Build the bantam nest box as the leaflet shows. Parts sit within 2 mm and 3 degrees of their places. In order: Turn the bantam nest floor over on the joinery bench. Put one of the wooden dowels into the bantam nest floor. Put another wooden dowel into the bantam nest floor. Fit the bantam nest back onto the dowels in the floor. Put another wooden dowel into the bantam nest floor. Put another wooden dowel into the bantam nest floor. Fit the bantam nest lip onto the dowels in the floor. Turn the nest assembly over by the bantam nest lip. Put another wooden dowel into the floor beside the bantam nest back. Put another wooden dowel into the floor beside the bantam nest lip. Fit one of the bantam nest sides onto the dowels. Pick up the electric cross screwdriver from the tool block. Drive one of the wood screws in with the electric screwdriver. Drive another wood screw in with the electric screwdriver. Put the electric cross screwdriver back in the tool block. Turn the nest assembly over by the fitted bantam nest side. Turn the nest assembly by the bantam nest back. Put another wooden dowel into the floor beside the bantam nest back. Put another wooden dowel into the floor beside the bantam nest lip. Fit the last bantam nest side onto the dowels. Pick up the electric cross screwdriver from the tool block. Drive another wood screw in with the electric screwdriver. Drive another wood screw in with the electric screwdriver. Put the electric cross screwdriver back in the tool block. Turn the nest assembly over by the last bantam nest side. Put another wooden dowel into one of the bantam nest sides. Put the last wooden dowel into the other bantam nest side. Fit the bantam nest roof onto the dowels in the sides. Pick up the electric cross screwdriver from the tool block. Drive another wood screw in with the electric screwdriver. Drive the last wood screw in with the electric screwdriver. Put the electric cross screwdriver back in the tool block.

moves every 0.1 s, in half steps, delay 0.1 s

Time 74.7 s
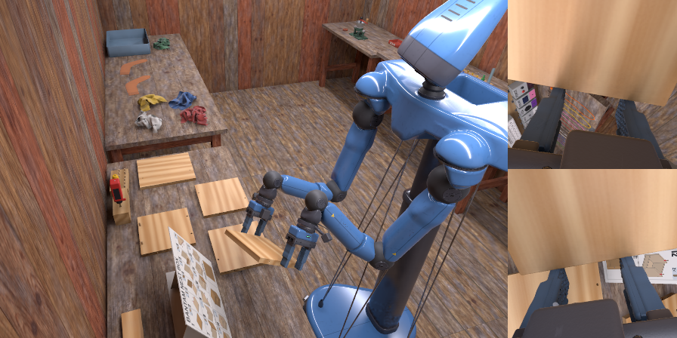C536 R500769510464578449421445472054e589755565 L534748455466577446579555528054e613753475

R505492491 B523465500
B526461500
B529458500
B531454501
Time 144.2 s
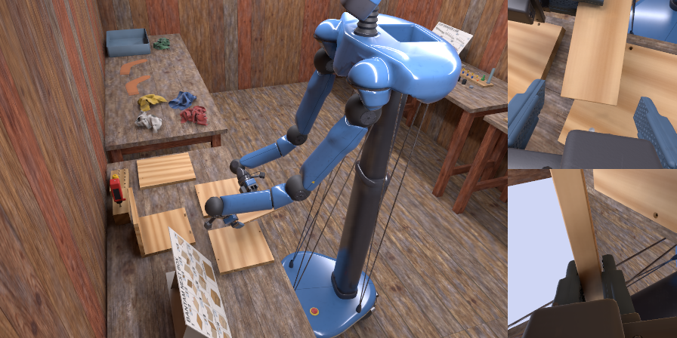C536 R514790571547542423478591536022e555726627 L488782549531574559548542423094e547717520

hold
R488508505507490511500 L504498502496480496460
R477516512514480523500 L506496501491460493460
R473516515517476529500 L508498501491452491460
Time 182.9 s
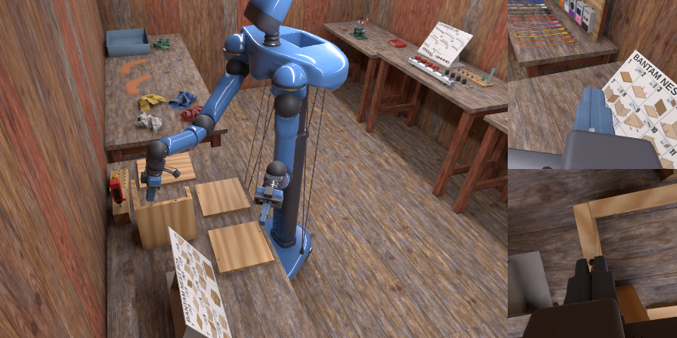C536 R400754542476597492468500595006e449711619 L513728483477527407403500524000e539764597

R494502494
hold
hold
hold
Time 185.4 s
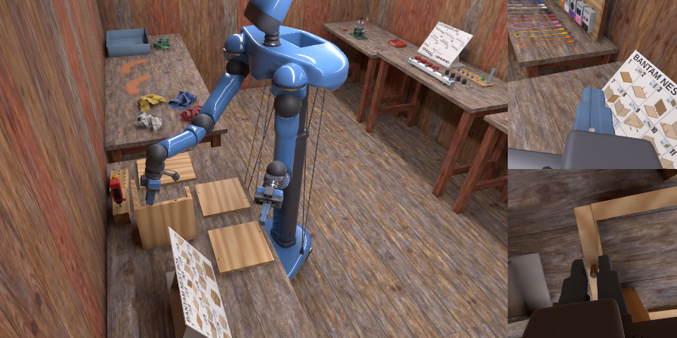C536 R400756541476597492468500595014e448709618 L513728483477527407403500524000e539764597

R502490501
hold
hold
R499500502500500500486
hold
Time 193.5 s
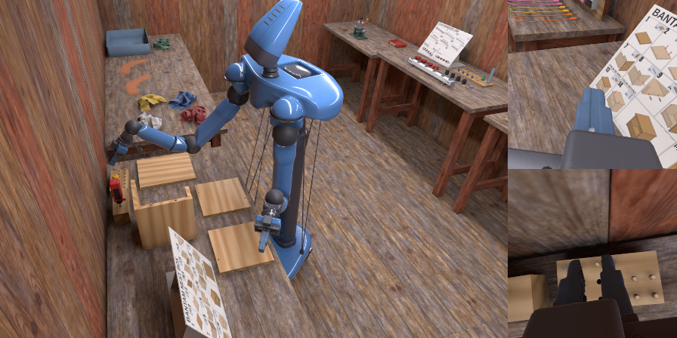C536 R322787643449585484469499595020e420769674 L513763483477527407403500524000e539799597

R487558496508500469500
R489552496509500473500
R491544497507500479500
R492536497506500483500
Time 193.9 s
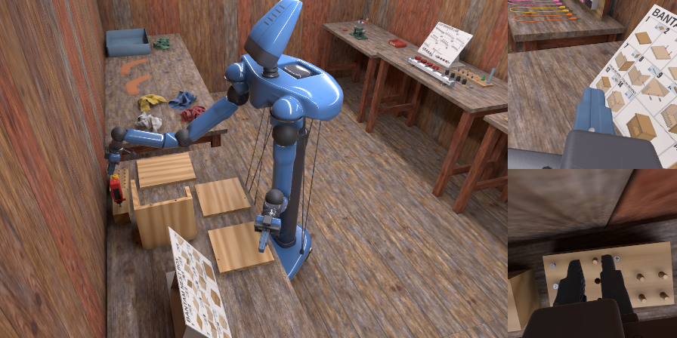C536 R319799643468594490469499595020e413760671 L513763483477527407403500524000e539799597

R496520499504500489500
hold
R502500501
hold
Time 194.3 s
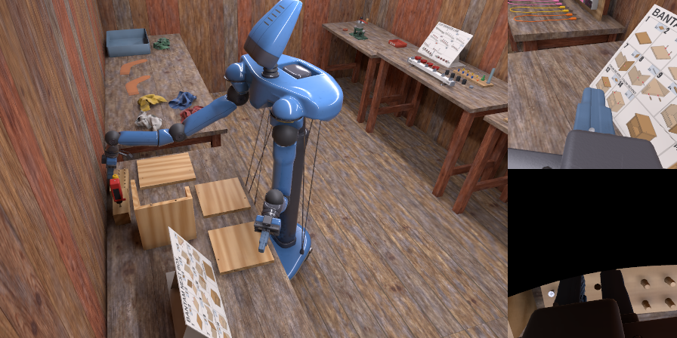C536 R318804642476597493469499595020e408752670 L513763483477527407403500524000e539799597

R502502501
R500516500
R500532500
R502534501
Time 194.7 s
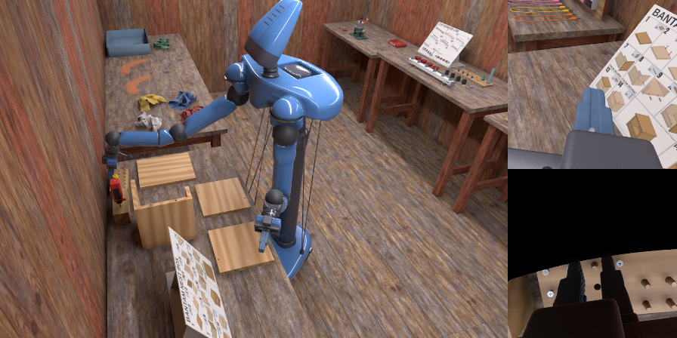C536 R318807642476597493469499595020e409752670 L514763483477527407403500524000e539799597

R501526503
R499514502
hold
hold
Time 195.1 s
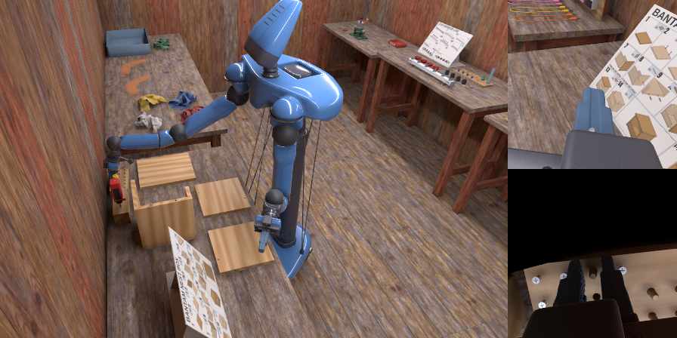C536 R318812643476597493469499595020e409753670 L513763483477527407403500524000e539799597

R503498499500500500480
hold
R500500500
hold
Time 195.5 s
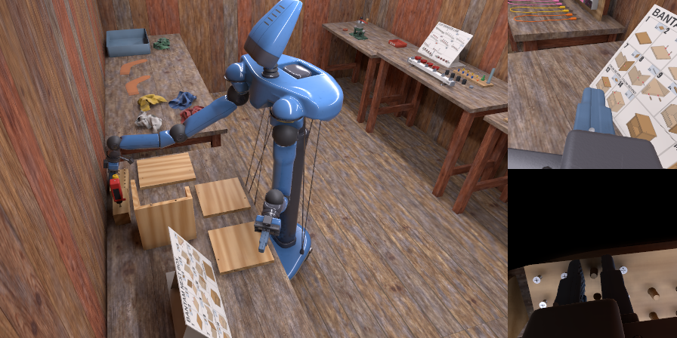C536 R318811642476597493469499595019e409753670 L513763483477527407403500524000e539799597

hold
hold
hold
hold
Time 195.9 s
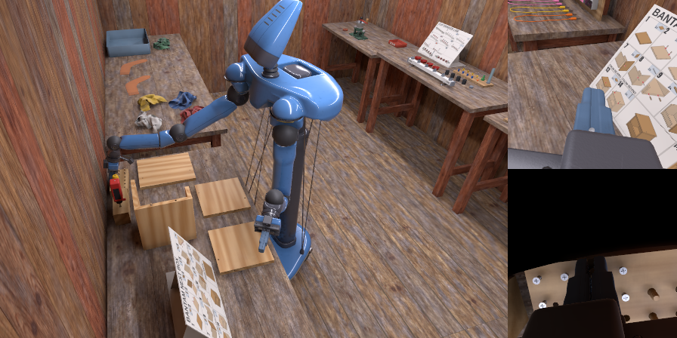C536 R318811642476597493469499595006e409753670 L513763483477527407403500524000e539799597

R500486500
R500474500
R500468500
R500470500
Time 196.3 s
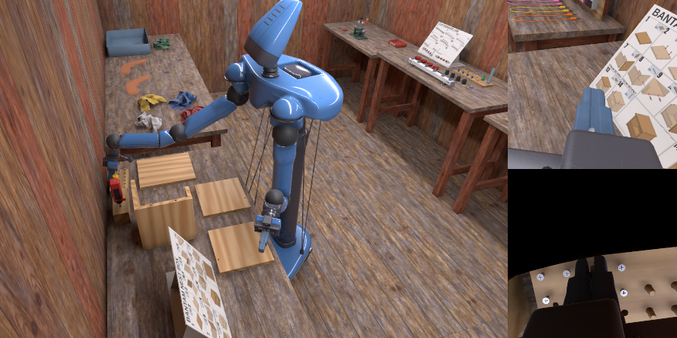C536 R318807642476597492469499595006e409753670 L513763483477527407403500524000e539799597

R500482500
hold
hold
R500498500 L500498500
R500492500 L500492500
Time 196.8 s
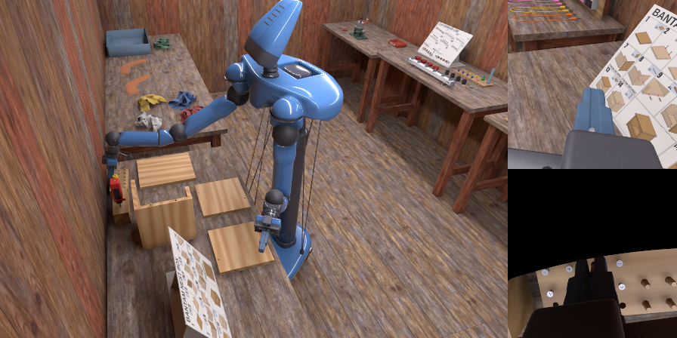C536 R318805642476597493469499595006e409752670 L513763483477527407403500524000e539799597

R500482500e502486501 L500482500e500484500
R502470501e502470501 L500470500e501466504
R502458501e502460501 L501460503e501458504
R502452501e500458500 L501454503e499460496
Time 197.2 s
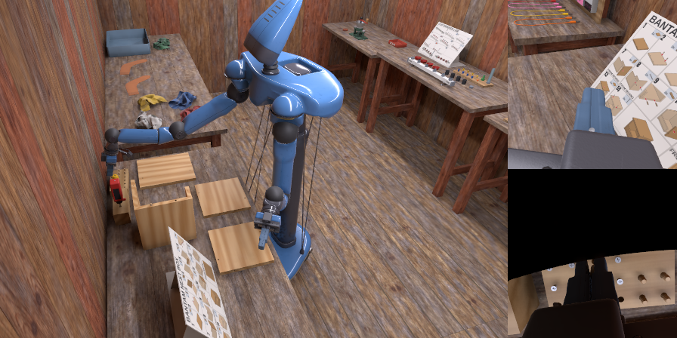C536 R318798642476597492469499595006e409747670 L513756483477527407403500524000e538793597

R500448500e500458500 L500450500e499460491
R500456500e500460500 L501454498e499460496
R500460500e500460500 L500458500e500460500
R500460500e500460500 L500460500e500460500
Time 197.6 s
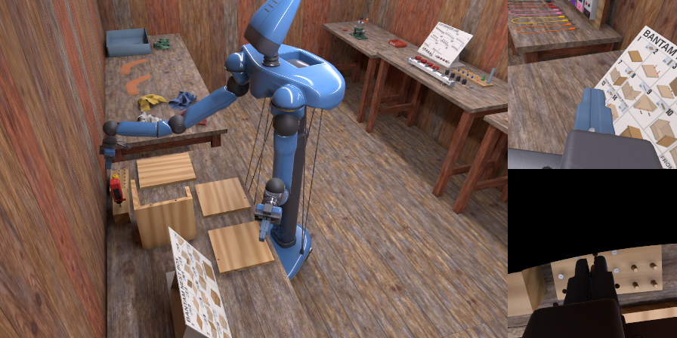C536 R318788642476597493469499595006e409738670 L513746483477527407403500524000e538784596

R500458500e500460500 L502458501e500460500
R500462500e500460500 L502462501e501460503
R500462500e500462500 L500462500e501460503
R500462500e500462500 L500462500e500460500
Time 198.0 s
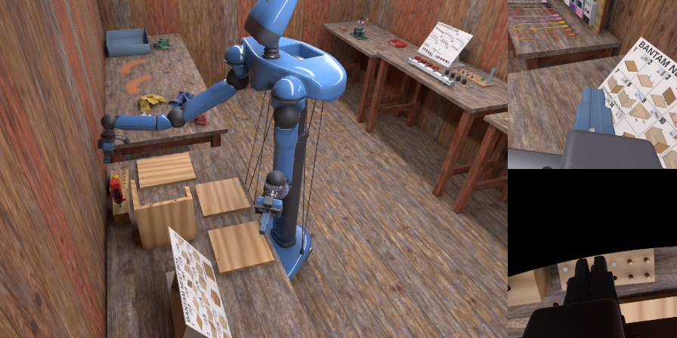C536 R318779642476597492469499595006e408729670 L513737483477527407403500524000e538775596

R500462500e500462500 L500460500e500460500
R500460500e500462500 L500460500e500460500
R502460501e500462500 L500460500e500460500
R502460501e502462501 L500462500e501460503
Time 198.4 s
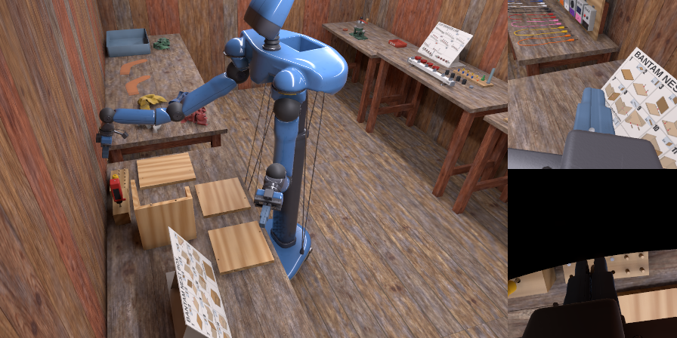C536 R318770642476597492469499595006e409720670 L513728483477527407403500524000e538767596

R500462500e499460502 L502462501e501460503
R499466502e499460502 L502466501e502460507
R499476502e502468501 L500476500e503466511
R500490500e502484501 Le502482507
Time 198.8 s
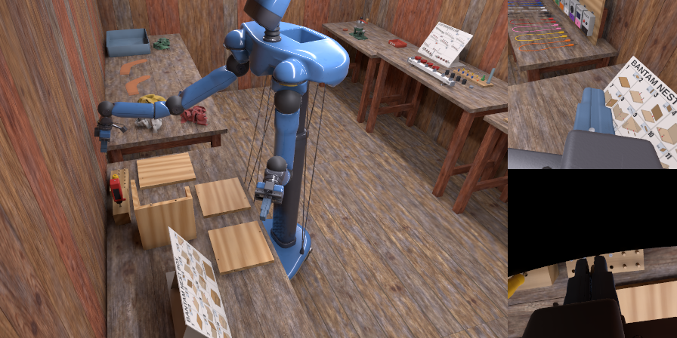C536 R318763643476597492469499595006e409713670 L514721483477527406403500524000e538760596

L499498502
hold
hold
hold
